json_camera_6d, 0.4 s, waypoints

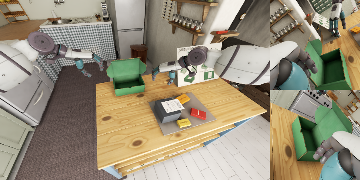R 181 -66 677, -5 57 82, -92 -35 18, 84, tips 21 6 154, 30 110 155, 6 110 155. L -244 -115 606, 22 59 78, -82 54 -18, 56, tips 22 -20 153, 30 -97 155, 6 -96 154. Base. Head -13 45. Camera 572, 0 -70 -71
{"right": {"position": [0.181, -0.066, 0.677], "rotation": [-0.388, 0.747, -0.540, -0.920, -0.346, 0.182], "gripper": 0.084, "thumb": [0.021, 0.006, 0.154], "index": [0.030, 0.110, 0.155], "middle": [0.006, 0.110, 0.155]}, "left": {"position": [-0.244, -0.115, 0.606], "rotation": [0.525, 0.603, -0.601, -0.823, 0.539, -0.178], "gripper": 0.056, "thumb": [0.022, -0.020, 0.153], "index": [0.030, -0.097, 0.155], "middle": [0.006, -0.096, 0.154]}, "base": [0.000, 0.000, 0.000], "head": [-0.225, 0.790]}

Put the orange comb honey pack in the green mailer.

{"right": {"position": [0.278, -0.029, 0.646], "rotation": [-0.710, 0.634, -0.308, -0.692, -0.547, 0.470], "gripper": 0.084, "thumb": [0.022, 0.006, 0.154], "index": [0.030, 0.110, 0.155], "middle": [0.006, 0.110, 0.155]}, "left": {"position": [-0.244, -0.114, 0.606], "rotation": [0.525, 0.603, -0.601, -0.823, 0.539, -0.179], "gripper": 0.056, "thumb": [0.022, -0.019, 0.153], "index": [0.029, -0.097, 0.154], "middle": [0.006, -0.097, 0.154]}, "base": [0.000, 0.000, 0.000], "head": [-0.226, 0.790]}
